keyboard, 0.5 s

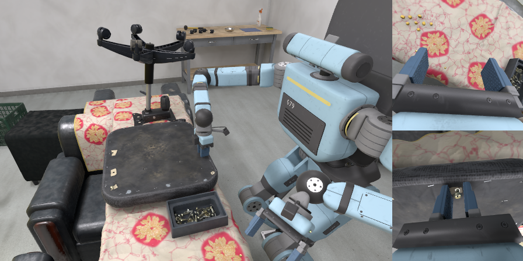R 30 666 874, 0 100 0, 36 0 -93, 22. L 163 526 330, -62 64 -45, -59 0 81, 94. Camera 753, 0 54 84, 100 0 0

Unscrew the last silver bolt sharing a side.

R> e64
